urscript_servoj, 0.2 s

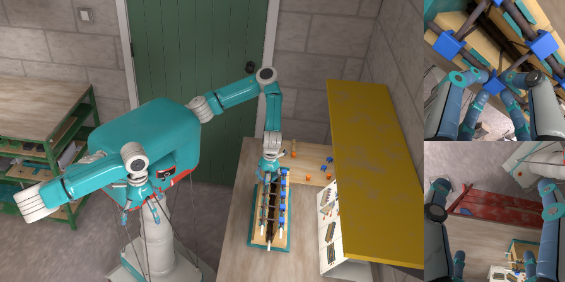R joints 114 83 -69 119 -52 103 157, 322 -267 369, 0 1 -100, 0 100 1, 126, tips 0 -73 123, 72 0 123, 0 72 123, -72 0 123. L joints 112 77 -114 119 -74 65 87, 406 307 151, 0 0 -100, 83 55 0, 25, tips 0 20 123, 19 0 123, 0 -19 123, -20 0 123. Torso joints 392. Base. Camera 1027 -716 1287, -53 58 -62, 73 69 1
servoj([1.9820, 1.4404, -1.2032, 2.0747, -0.8995, 1.8010, 2.7397]) # right
rq_move(0) # right
set_thumb([0.000, -0.073, 0.123]) # right
set_index([0.072, 0.000, 0.123]) # right
set_middle([0.000, 0.072, 0.123]) # right
set_ring([-0.072, 0.000, 0.123]) # right
servoj([1.9611, 1.3517, -1.9902, 2.0707, -1.2985, 1.1418, 1.5177]) # left
rq_move(204) # left
set_thumb([0.000, 0.020, 0.123]) # left
set_index([0.019, 0.000, 0.123]) # left
set_middle([0.000, -0.019, 0.123]) # left
set_ring([-0.020, 0.000, 0.123]) # left
set_torso([0.392])
set_base([0.000, 0.000, 0.0000])

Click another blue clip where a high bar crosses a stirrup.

servoj([1.9599, 1.3514, -1.9905, 2.0703, -1.2981, 1.1411, 1.5169]) # left
rq_move(242) # left
set_thumb([0.000, 0.016, 0.124]) # left
set_index([0.015, 0.000, 0.123]) # left
set_middle([0.000, -0.013, 0.123]) # left
set_ring([-0.015, 0.000, 0.123]) # left
set_base([0.000, 0.000, -0.0006])
